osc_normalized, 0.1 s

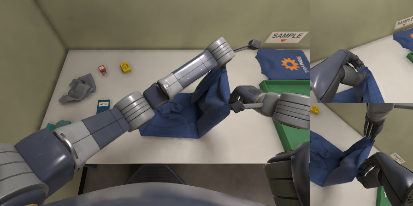R 351 -296 312, 0 -1 -100, 100 0 0, 2, tips 16 42 123, 21 60 126, 4 58 125, -12 52 122, -28 54 109. L 547 -293 312, -1 -42 -91, -100 1 0, 5, tips 17 -40 122, 21 -61 125, 5 -59 125, -13 -56 122, -28 -57 109. Base. Head 0 62. Camera 97 -4 821, 47 0 -88, 0 -100 0

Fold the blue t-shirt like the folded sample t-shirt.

[-0.003, -0.008, -0.001, 0.000, 0.000, 0.000, 1.00, 0.000, 0.000, 0.000, 0.000, 0.000, 0.000, 0.000, 0.000, 0.000, 0.000, 0.000, 0.000, 0.000, 0.000, 0.000, 0.004, -0.012, -0.007, 0.000, 0.000, 0.000, 1.00, 0.000, 0.000, 0.000, 0.000, 0.000, 0.000, 0.000, 0.000, 0.000, 0.000, 0.000, 0.000, 0.000, 0.000, 0.000, 0.000, 0.000, 0.000, 0.000, 0.000]
